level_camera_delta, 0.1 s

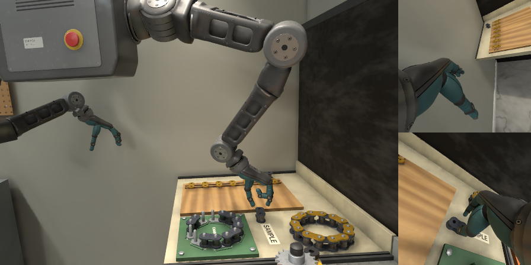R 181 399 836, 4 100 0, 99 -4 -10, 19, tips 15 23 125, 15 71 126, 7 43 74, -10 40 66. L -410 247 1131, 1 100 -1, -80 0 -61, 96, tips 15 12 123, 21 -106 124, 4 -106 125, -13 -107 122. Base. Camera 456, -1 18 98, 100 5 0

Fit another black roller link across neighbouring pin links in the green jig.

R500509500499500500499t500500500i500500500m500499500r500500500 L500500500t500500500i500500500m500500500r500500500 B500500500
